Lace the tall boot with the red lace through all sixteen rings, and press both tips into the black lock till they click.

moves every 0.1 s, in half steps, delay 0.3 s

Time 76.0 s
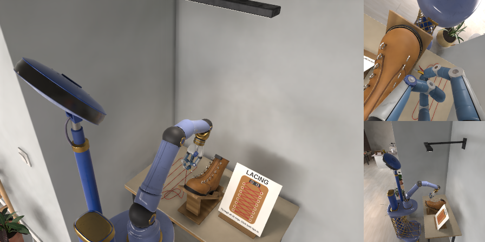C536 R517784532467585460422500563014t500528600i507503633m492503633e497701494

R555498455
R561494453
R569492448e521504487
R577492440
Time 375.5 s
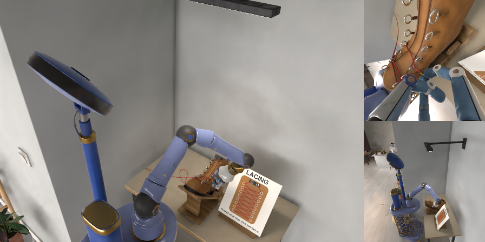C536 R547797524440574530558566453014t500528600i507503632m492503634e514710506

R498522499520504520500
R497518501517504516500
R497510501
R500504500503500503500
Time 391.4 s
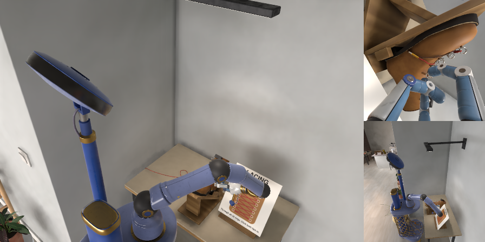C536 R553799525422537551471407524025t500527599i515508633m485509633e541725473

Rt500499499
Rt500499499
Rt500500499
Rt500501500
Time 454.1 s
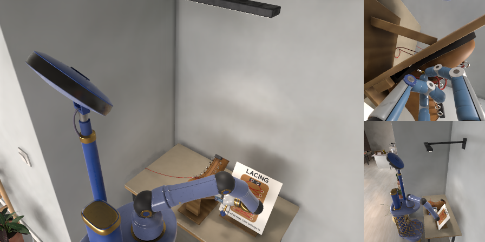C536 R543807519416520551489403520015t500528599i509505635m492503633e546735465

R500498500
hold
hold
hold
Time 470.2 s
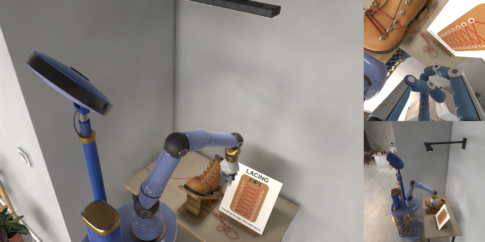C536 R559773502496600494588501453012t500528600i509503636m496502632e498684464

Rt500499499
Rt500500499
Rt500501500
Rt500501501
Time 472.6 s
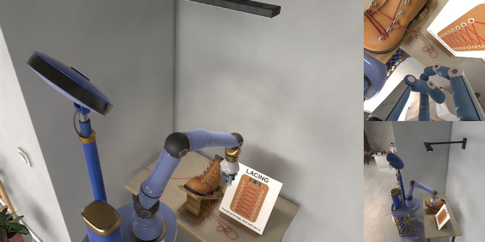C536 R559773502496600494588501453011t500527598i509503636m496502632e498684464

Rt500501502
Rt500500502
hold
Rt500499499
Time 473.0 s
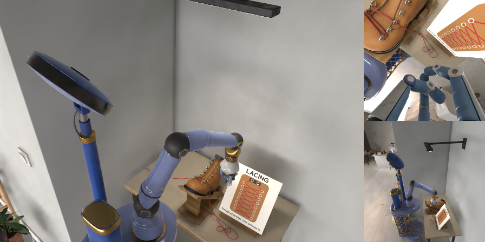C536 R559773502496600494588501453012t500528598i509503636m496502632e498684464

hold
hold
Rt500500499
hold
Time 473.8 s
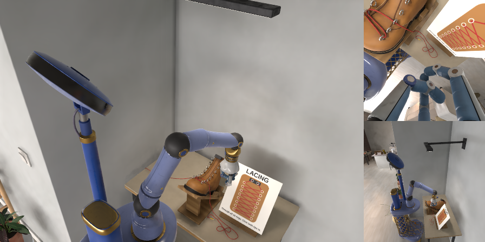C536 R559773502496600494588501453011t500527598i509503636m496502632e498684464

hold
Rt500500498
Rt500499499
hold
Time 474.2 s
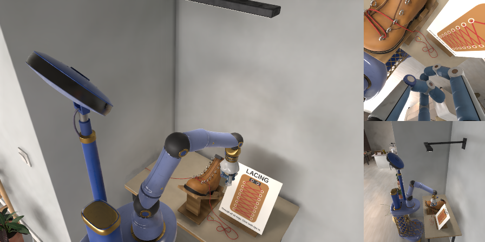C536 R559773502496600494588501453012t500528600i509503636m496502632e498684464

Rt500499499
Rt500500499
R500502500500498500500t500493513i495500497m500500501
R502514495502486501500t500467532i500502496m495503500
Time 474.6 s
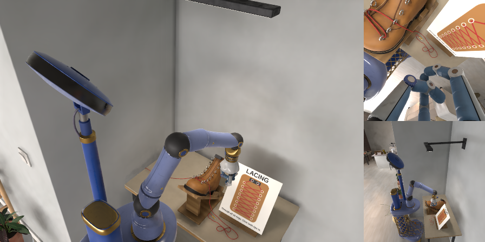C536 R559773502496600494588501453011t500527598i509503636m496502632e498684464

R505532489503470499500t500464530i505505497m491506501
R508554482505450498500t500464521i511507498m487508500
R511570476507434499500t500480510
R511578474507428499500t500485505
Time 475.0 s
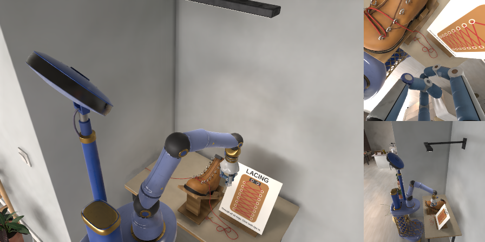C536 R560777501496600494593501462001t500505622i510504634m490503633e499684463

R511582476508426497500i502502500
R507586484508432497500
R504592486505440498500t500498500e554532478
R501596494503448499500e560540483
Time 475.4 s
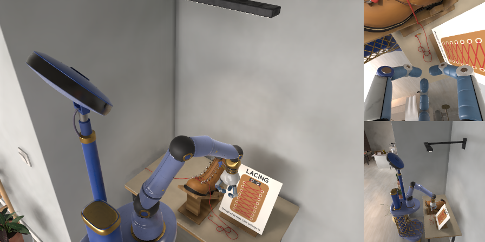C536 R562791497499600498600501506023t500482632i518510633m482510633e506687459

R496600500500450500500
R495602502501452498500
R494602504501456498500
R487596509501466498500
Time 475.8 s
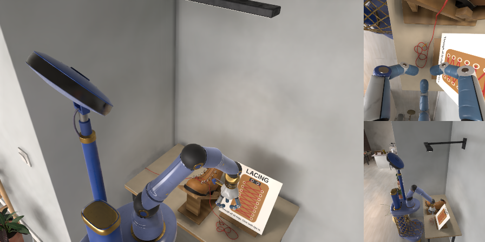C536 R563811494500600500588500548026t500479633i518510633m481510633e519695456

R478586519500478500500
R478566521
R482544516
R490520508
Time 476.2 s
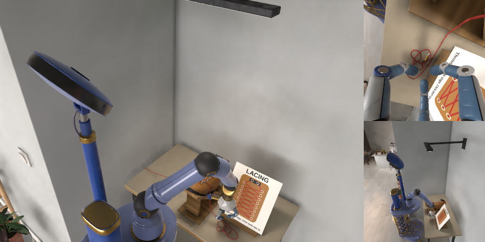C536 R561833496499600500571500571026t500479632i518510633m481510633e530706461

R496506505501500498500
hold
hold
hold
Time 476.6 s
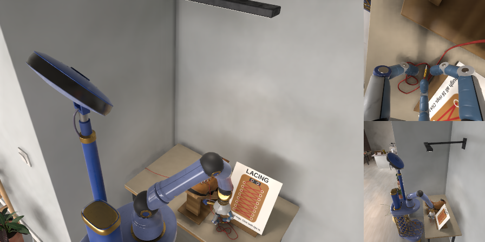C536 R558841499499600500569500572026t500479632i518510633m481510633e532709466

hold
R509494491500516500500
R518486480500536500500e498494486
R527480468498554499500e494490480
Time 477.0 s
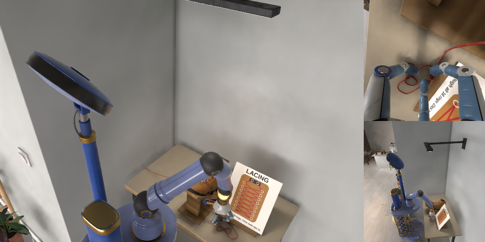C536 R558841499500600501569500573026t500479632i518510633m481510633e532709466

R535476461498568499500e490488482
R540480459500576500500
R544486461500578500500
R545498459500578500500
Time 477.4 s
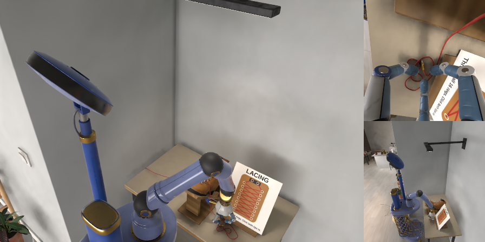C536 R563837493500600500590500543026t500479632i518510633m481510633e531707462

R547508460500580500500
R547518460498576499500
R543522462498570499500
R535518472498554499500
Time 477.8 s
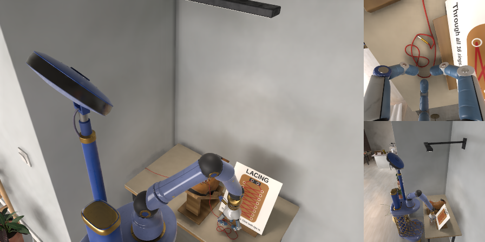C536 R572836485500600501600500492026t500479632i518510633m481510633e532708461

R522512481500536500500
R510506492500518500500
R503502497
hold
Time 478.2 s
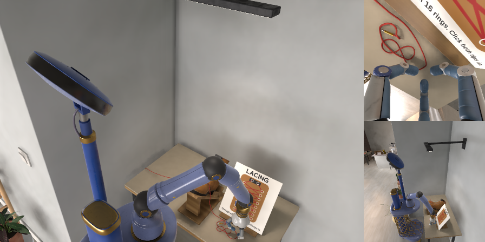C536 R580840479500600500586500449026t500479632i518510633m481510633e535712462

hold
hold
hold
hold
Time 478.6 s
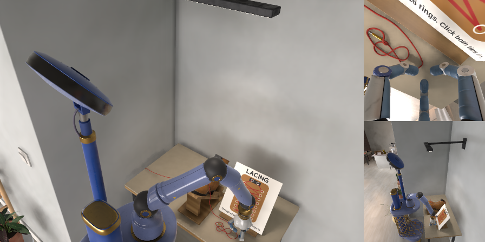C536 R581840478500600500583500445026t500479632i518510633m481510633e535713462

hold
hold
hold
R497518501
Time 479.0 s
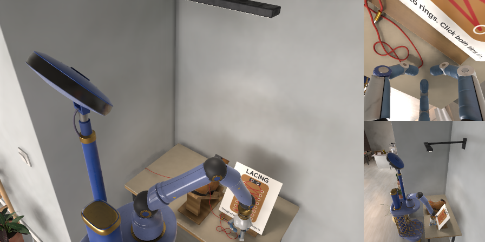C536 R581840478500600500583500445026t500479632i518510633m481510633e535713462

R497536503
R498538504
R497528501
R497514501
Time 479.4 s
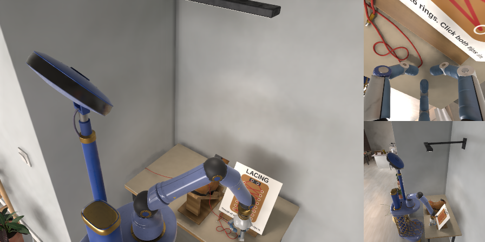C536 R580843478500600500583500445026t500479632i518510633m481510633e537715463

hold
hold
hold
hold
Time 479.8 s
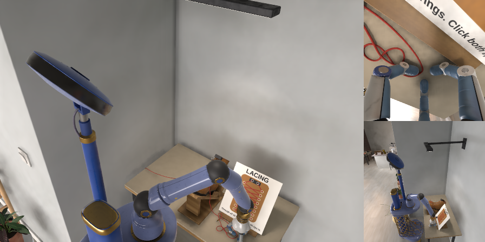C536 R580848479500600500583500445026t500479632i518510633m481510633e538718463

R500502500
hold
R500502500
R500504500
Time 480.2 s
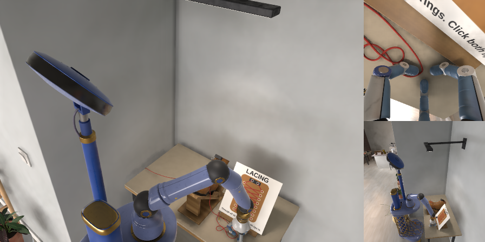C536 R580848479500600500583500445026t500479632i518510633m481510633e539718463

hold
R500504500
hold
R500500500
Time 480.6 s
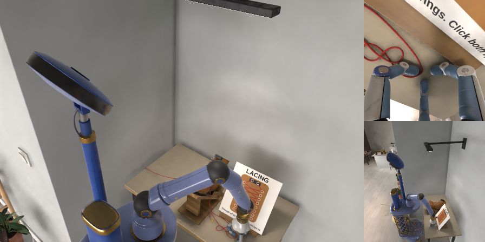C536 R580849479500600500583500445026t500479632i518510633m482510633e539718463

Ri501501500
hold
hold
Rm500501500
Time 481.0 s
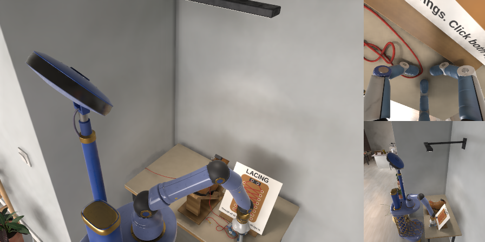C536 R580849479500600500583500445026t500479632i518510632m482510632e539718464

hold
hold
Rt500504500i497498500m503498500
Rt500505500i496498500m504497500
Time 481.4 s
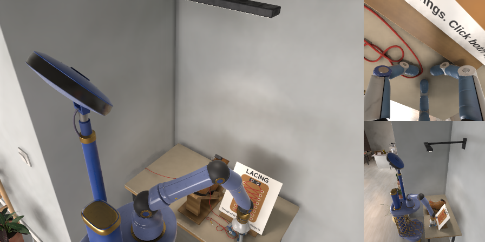C536 R580849479500600500583500445027t500479633i519511632m482510632e539718464

hold
Rt500504500i496498500m504498500
R498502499t500504500i496498500m504498500
Ri496497500m504498500
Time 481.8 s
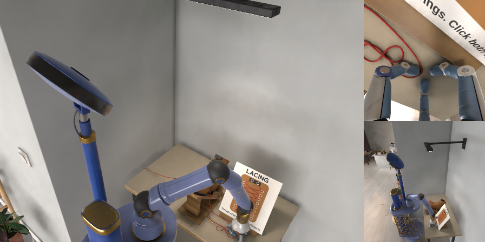C536 R580849479500600500583500445020t500482632i516510632m484509632e539718464

R500504500t500504500i496497500m504498500
Rt500504500i496498500m504498500
R500502500i496498501m504498501
Rt500504501i497498501m504498501
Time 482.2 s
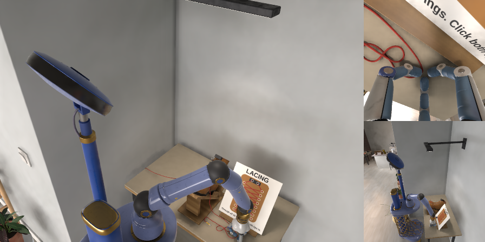C536 R580849478500600500583500445011t500487632i512507632m489507632e539718464

Rt500504501i496498501m504498501
Rt500504500i496498500m504497500
Rt500505500i496497500m504497500
R500502500t500506499i495497499m505497499
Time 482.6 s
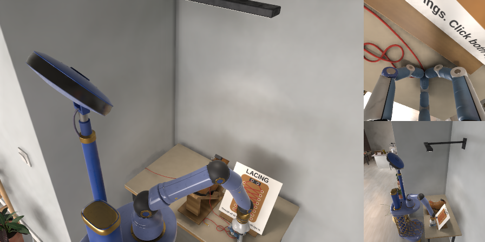C536 R580849478500600500583500445001t500492633i508504633m493504633e539718464

Rt500501499
Ri494496498m501499498
R500504500i493496498
Rt500505498i496498497m504497497
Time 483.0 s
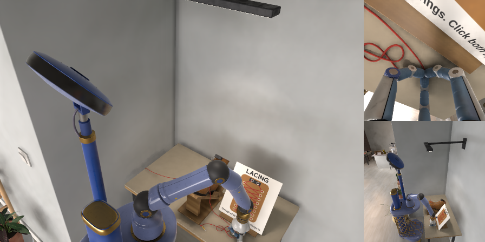C536 R580848478500600500583500445000t500493635i507504635m494504635e539718463

R498502499t500507496i494497495m507496495
hold
hold
R500500500
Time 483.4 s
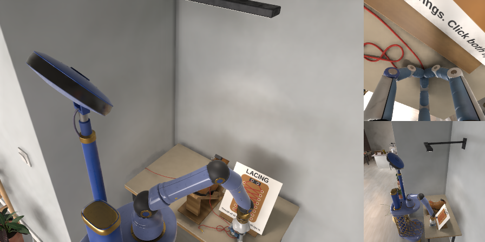C536 R580848478500600500583500445000t500492634i506504634m494504634e539718463

hold
hold
R500498500
R500486500
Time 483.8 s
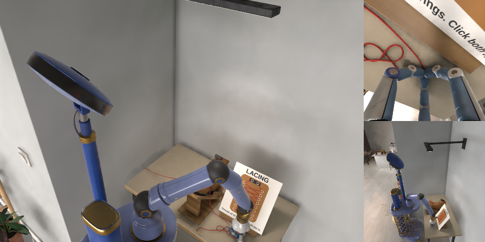C536 R580848478500600500583500445000t500493634i506504634m494504634e539718463

R500472500
R500464500
R500464500498500499500
R500464500
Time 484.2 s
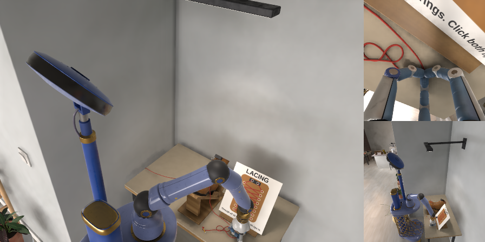C536 R580846478500600500583500445000t500493634i506504634m494504634e537716463

R500468500
R500482500
R500494500
hold
